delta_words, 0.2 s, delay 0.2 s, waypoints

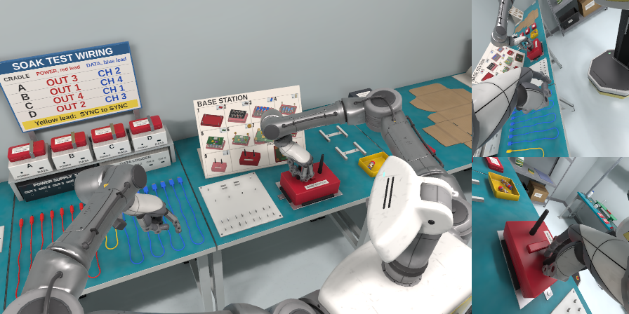R 213 918 982, 1 100 0, 86 0 -51, 18, tips 16 34 134, 26 68 136, 7 67 135, -11 44 71. L -225 767 598, -12 99 -8, -80 -14 -59, 0, tips 27 -85 102, 31 -119 131, 6 -44 70, -11 -41 63. Base. Camera 998, -1 65 76, 100 1 0

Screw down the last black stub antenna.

R right 0 cw 1 close 6t500503500i500495500m500497500r500500500 L right 0 tipaway 0t500500500i500500500m501500499r500501501 B500500500
